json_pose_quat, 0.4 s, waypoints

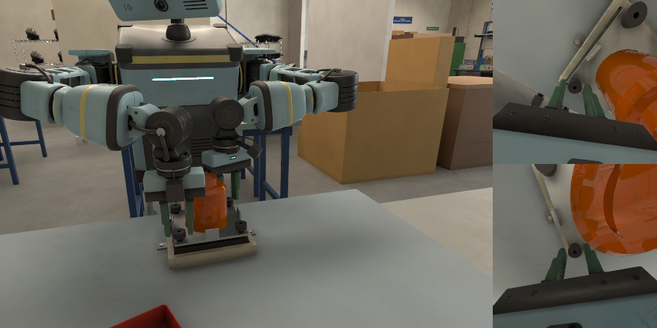R 519 -66 74, 0 0 -100, 7 100 0, 33. L 393 64 74, 0 0 -100, 38 -93 0, 33. Base. Camera 1122 -93 404, -91 26 -31, 27 96 -1
{"right": {"position": [0.519, -0.066, 0.074], "rotation": [0.002, 0.037, 0.999, 0.000], "gripper": 0.033}, "left": {"position": [0.393, 0.064, 0.074], "rotation": [0.001, 0.981, 0.192, -0.002], "gripper": 0.033}, "base": [0.000, 0.000, 0.000]}

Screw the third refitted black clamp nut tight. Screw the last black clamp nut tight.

{"right": {"rotation": [0.001, -0.338, 0.941, 0.000]}, "left": {"position": [0.393, 0.065, 0.073], "rotation": [0.001, 0.840, 0.542, -0.004]}}
